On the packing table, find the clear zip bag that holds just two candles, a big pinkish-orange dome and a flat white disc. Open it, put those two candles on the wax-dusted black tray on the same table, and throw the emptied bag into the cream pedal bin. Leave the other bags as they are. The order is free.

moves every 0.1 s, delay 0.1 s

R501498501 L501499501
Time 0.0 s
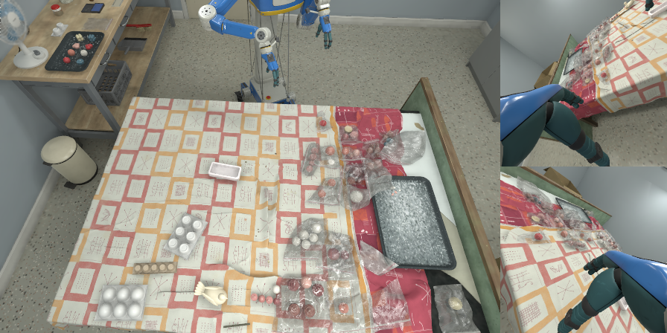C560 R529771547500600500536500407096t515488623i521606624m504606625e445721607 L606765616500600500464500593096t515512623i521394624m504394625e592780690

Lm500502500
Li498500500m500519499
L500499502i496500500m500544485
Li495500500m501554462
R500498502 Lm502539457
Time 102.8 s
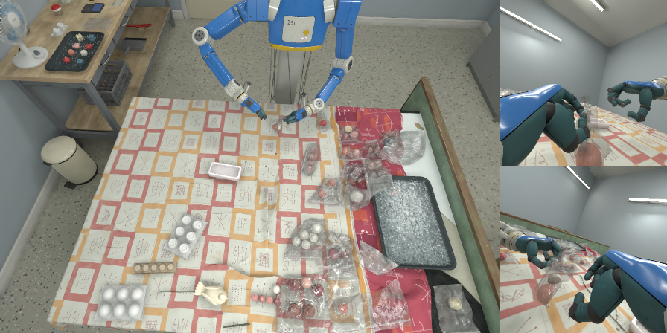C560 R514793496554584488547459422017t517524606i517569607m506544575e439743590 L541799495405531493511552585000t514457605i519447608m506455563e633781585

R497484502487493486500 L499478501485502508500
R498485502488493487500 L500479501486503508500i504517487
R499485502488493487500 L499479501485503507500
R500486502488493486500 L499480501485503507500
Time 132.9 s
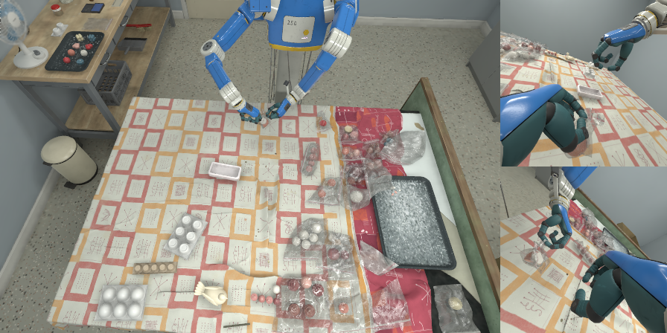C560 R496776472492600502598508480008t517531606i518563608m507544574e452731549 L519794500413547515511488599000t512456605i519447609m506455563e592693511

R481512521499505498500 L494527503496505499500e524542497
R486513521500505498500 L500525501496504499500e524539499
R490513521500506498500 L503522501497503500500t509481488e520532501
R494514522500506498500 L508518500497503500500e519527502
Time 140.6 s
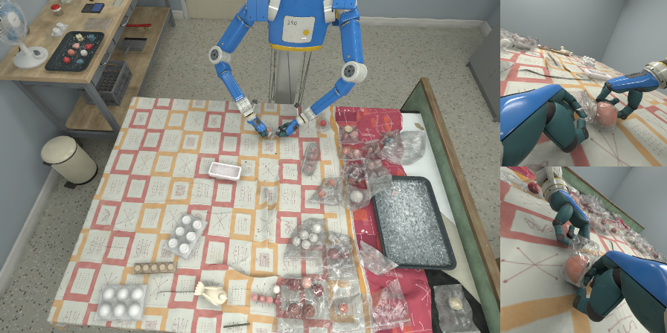C560 R513833496508599507568500427000t517536607i519552608m507544574e457760579 L535830498416550522525499597000t512456605i519447609m507455563e627740519

Rt500505499
Rt500505499
Rt500505499
Rt500506499
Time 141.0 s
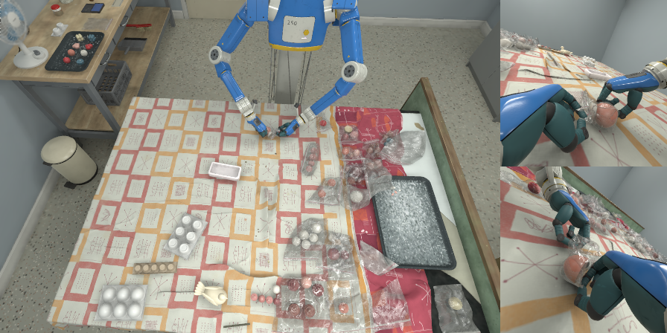C560 R513833496508599507568500427000t517539607i520550608m507544574e457760579 L535830498416550522525499597000t512456605i519447609m507455563e627740519

Rt501506499
Rt501506499
Rt501504498i500499499
R500498500t502508494i502493495m500500499
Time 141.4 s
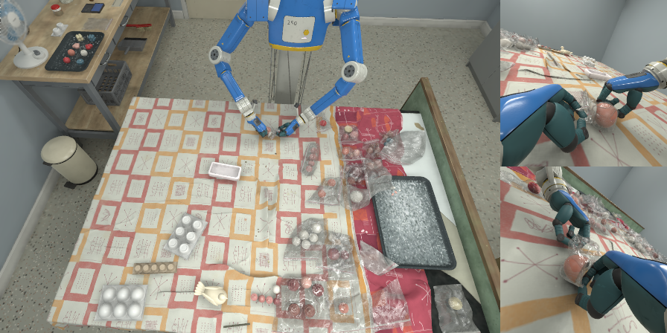C560 R513833496508599507568500427000t517541608i519551609m507544574e457760579 L535830498416550522525499597000t512456605i519447609m507455563e627740519

R498497499t503516489i503486489m500500497
R495496498t505521484i505481484
R493495498t504520485i504481485m500500497
R493495498m500500497
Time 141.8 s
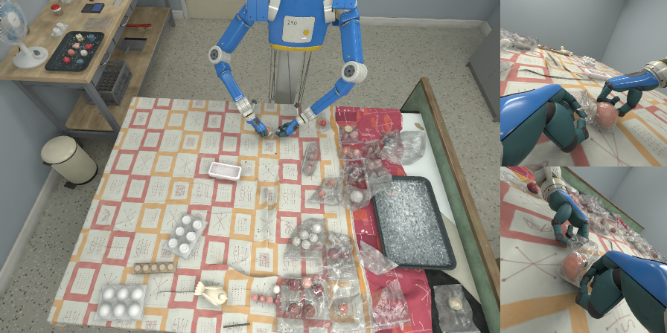C560 R512833496508599507568500427000t517542607i519551608m507544571e456759579 L535830498416550522525499597000t512456605i519447609m507455563e627740519

R493495498m500500497
R494496499i504481485m500500497
R497497499t503513492i503488492m500500497
Rt502510494i502491494m500500497
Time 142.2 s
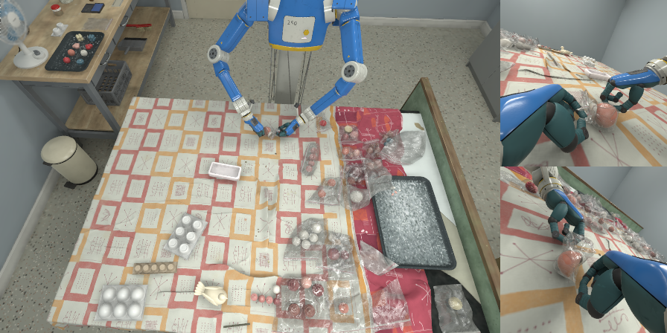C560 R509831495508599507568500427000t517542607i519551608m507544567e455758579 L535830498416550522525499597000t512456605i519447609m507455563e627740519

R501498501t502507495i502494496m500500497
Rt501504496i501497497m500500497
Rt501501498i500500499m500500497
Rm500501500
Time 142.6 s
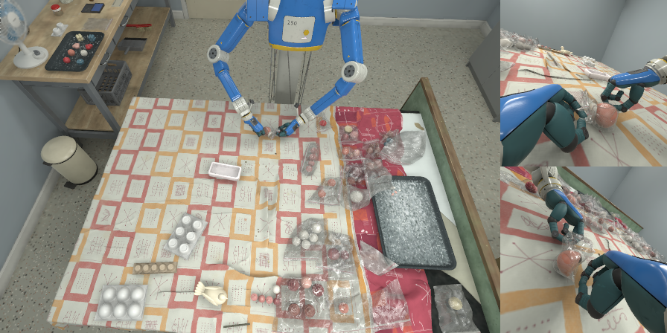C560 R509831495508599507568500427000t517542606i521551607m507544563e455758579 L535830498416550522525499597000t512456605i519447609m507455563e627740519

R500497502498499499500t501500499i500501500
R499493504493497494500t500495500i500505500m500500505
R498490506489495490500t500488500i499512501m500500506
R497489507487494488500t500486500i498514500m499500506
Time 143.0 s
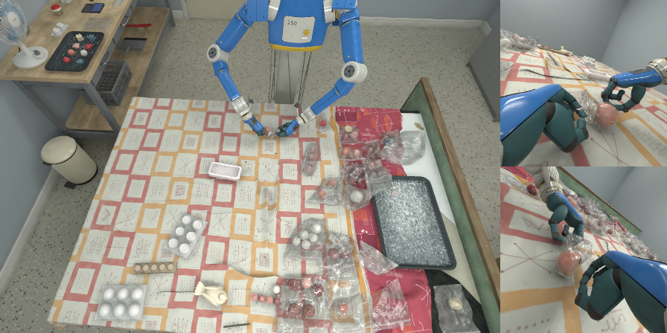C560 R509830495513599501570492429000t517538606i520555608m507544566e453758583 L535830498416550522525499597000t512456605i519447609m507455563e627740519

R498490507487494488500i498510500m499500506
R499493508487494488500t500496500m500499505
R501495509487494488500i499501500
R502496510487494489500
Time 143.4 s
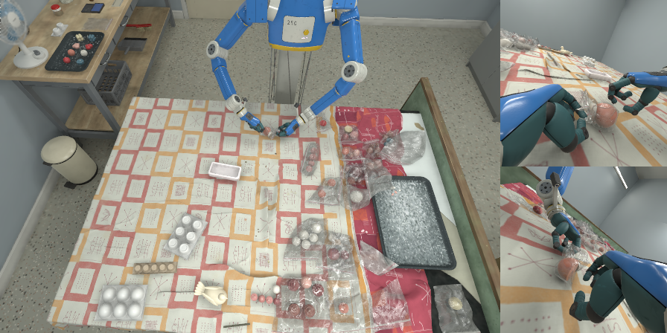C560 R508826498530594484572467439014t517527606i518568608m506544573e455762593 L535830498416550522525499597000t512456605i519447609m507455563e627740519

R503497510487494489500i500499500
R504498511487494488500t500501500i500499500
R504499509489495490500i500499500
R502499505493497495500
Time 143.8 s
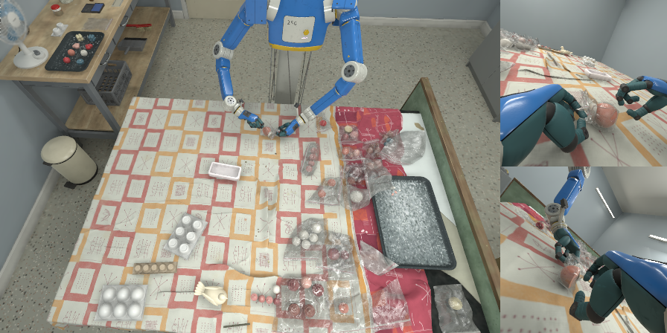C560 R510825501547583471569445454013t517527606i518567608m507543574e463769599 L535829498416550522525499597000t512456605i519447609m507455563e627740519

hold
hold
R504498499505504504500t500503500i500496500
R506498497509508508500t500502500i500497499
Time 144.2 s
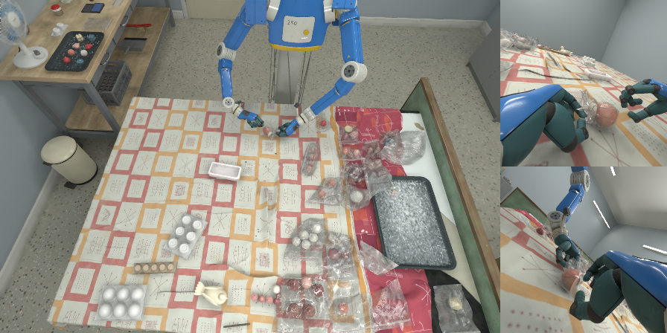C560 R510825502549581469569442456012t517528606i518566608m507543574e463769600 L535830498416550522525499597000t512456605i519447609m507455563e627740519

R506497496510511511500t501508497i501492496m500500498
R506497496510511511500t500501499i500498499m499500500
R506497496510510510500t501506498i501494498m500500498
R506497496510510510500t500498501i500500501m500500501
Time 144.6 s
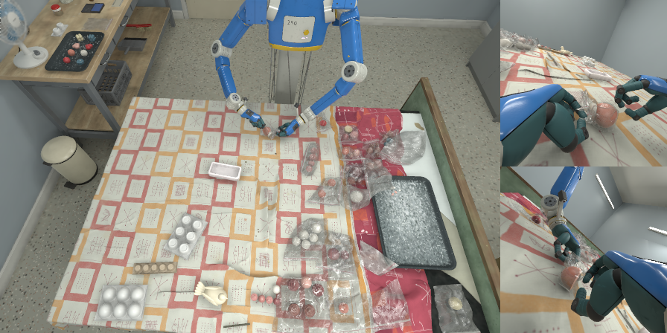C560 R512825500534591475568458440004t518533604i518560605m506543573e457764599 L535829498416550522525499597000t512456605i519447609m507455563e627740519

R506497496510510510500t501504499i501495499m500500499e487484479
R507497496510510509500t499497502i499504502m500500502e501498487
R507497495510511510500i499504502e513511494
R506498495510511510500
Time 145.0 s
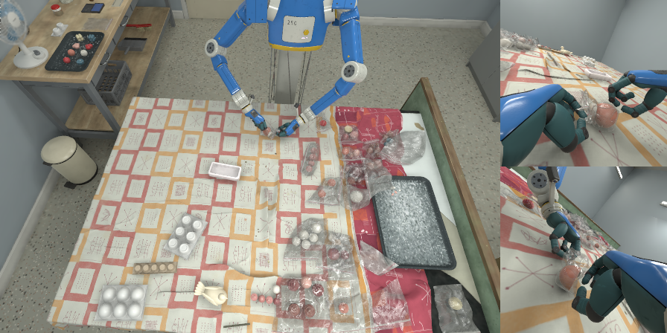C560 R514825498517598487563479425003t518533605i518560607m506543573e453760591 L535830498416550522525499597000t512456605i519447609m507455563e627740519

R505500496508510510500t500499501
R505502496507508509500
R504505497506506506500
R504507498504504504500
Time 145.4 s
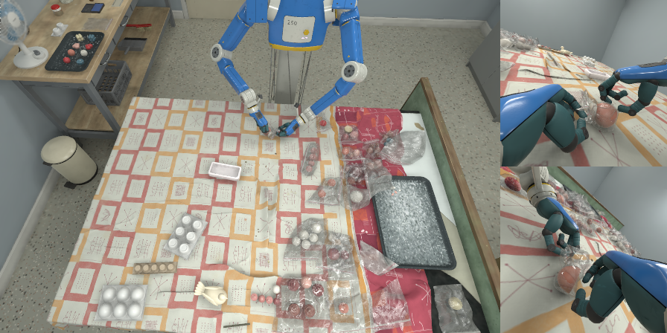C560 R515826497504600496554495416006t517531607i518562608m506543574e459765589 L535830498416550522525499597000t512456605i519447609m507455563e627740519

R503510500
R503511501500501501500
R502512501
R501511501
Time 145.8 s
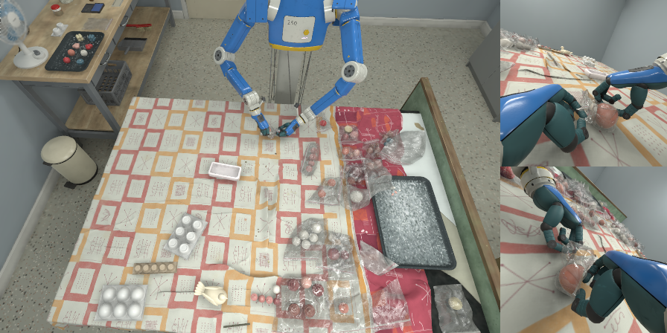C560 R516831496501600500551500414006t517532607i518562608m506543574e463767587 L535829498416550522525499597000t512456605i519447609m507455563e627740519

R501511501
R501510501
R501506501
hold
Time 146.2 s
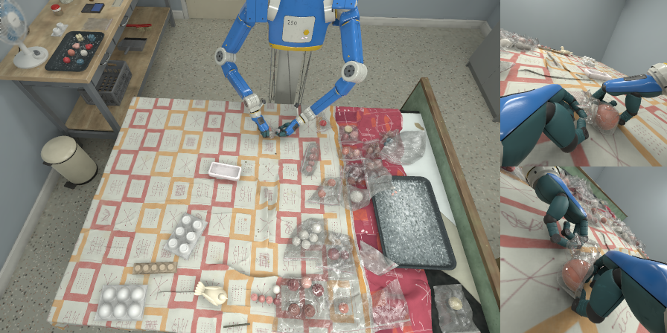C560 R516835496501600500551500414006t517532606i518562608m506543574e464768587 L535829498416550522525499597000t512456605i519447609m507455563e627740519

hold
hold
Rt500503500i500497500
R502500502t500505500i500495500
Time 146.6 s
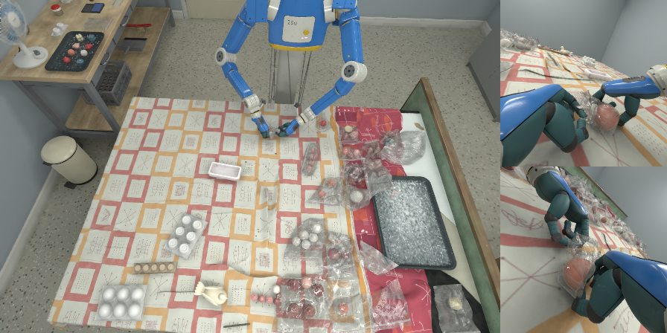C560 R516835496501600500551500414006t517532606i518562608m506543574e464768587 L535829498416550522525499597000t512456605i519447609m507455563e627740519

hold
R502500502i501495500
Ri501495500
Ri501495500
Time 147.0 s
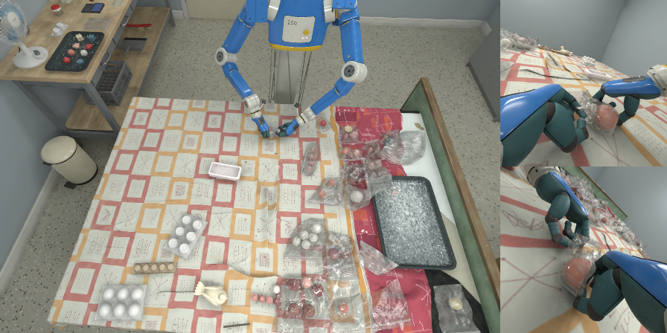C560 R517835496501600500551500414000t517536606i519557608m506543574e464768587 L535829498416550522525499597000t512456605i519447609m507455563e627740519

Rt500497500i500495500
Ri500495500
R500501502i500495499
Ri501496499
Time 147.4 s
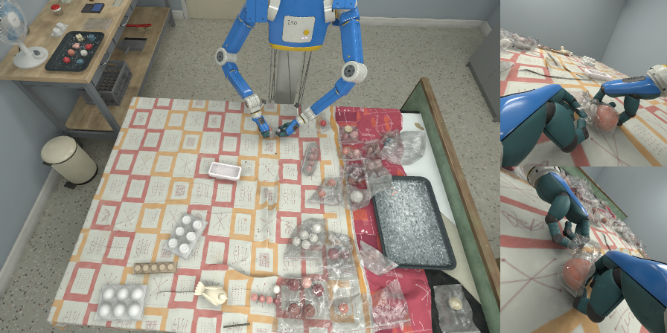C560 R517835496501600500551499414000t517535606i519552608m506543574e464768587 L535829498416550522525499597000t512456605i519447609m507455563e627740519

Rt501504499i501497499
Rt502512495i502492495m500500497
Rt503519490i503486489
Rt503519489i504485488m500500497
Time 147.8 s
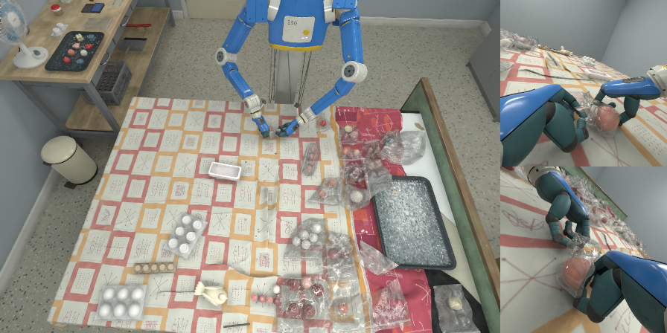C560 R517836496501600500551500414000t518537605i520548606m506543573e464768587 L535829498416550522525499597000t512456605i519447609m507455563e627740519

R500499501m500500497
R499498501t503519489m500500497
R498497500i504484487m500500497
R497495500t503519488i504483486m500500497
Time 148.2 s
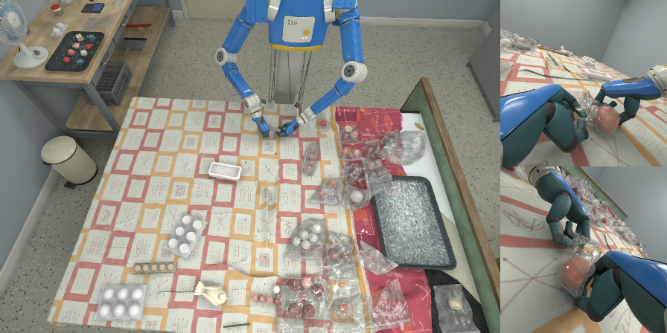C560 R517835497500600500551500414000t518539606i520548607m507543569e464768587 L535830498416550522525499597000t512456605i519447609m507455563e627740519

R497494500m500500497
R498495500m500500497
R498495500m500500497
R498495500t503517489i503487489m500501498
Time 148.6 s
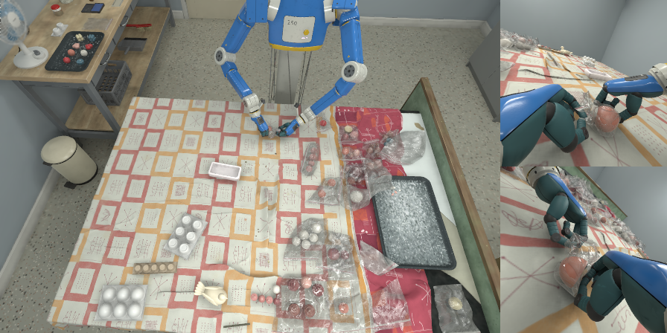C560 R515834496500600500551500414000t518539606i520548607m507543566e463767587 L535829498416550522525499597000t512456605i519447609m507455563e627740519

R498495500
R499496501t502514492i502489492m500501498
Rt502510494i502493494m500501497
Rt501506497i501497497
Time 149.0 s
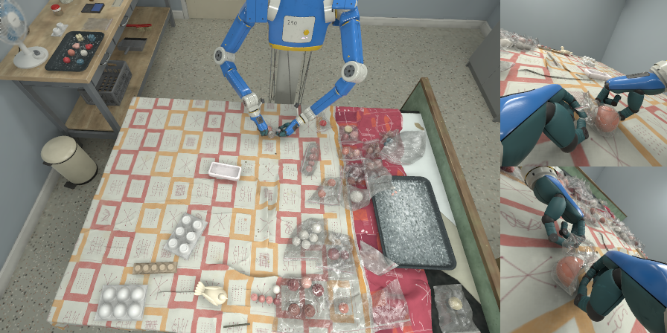C560 R514833496500600500551500414000t518539606i520548607m507545563e462767587 L535830498416550522525499597000t512456605i519447609m507455563e627740519

Rt500501499i500501499m500501497
R500499501500501500500t500499499i500502500m500501499
R495497502500507500500t500496501i499506501m500500503
R490495504500513501500t500491501i499513502m500498508
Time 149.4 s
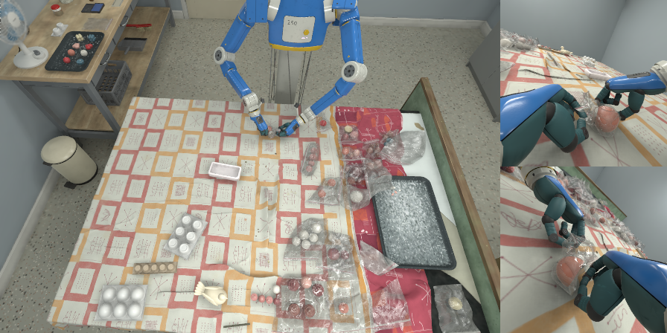C560 R514833496500600500551500414000t517538605i520551607m507546560e462767587 L535830498416550522525499597000t512456605i519447609m507455563e627740519

R490495506500517501500t500488501i498517501m500499509
R493496507500517500500t500489502i498513500
R496497508500517500500t500494500m499500506
R498497508500517501500m499499505
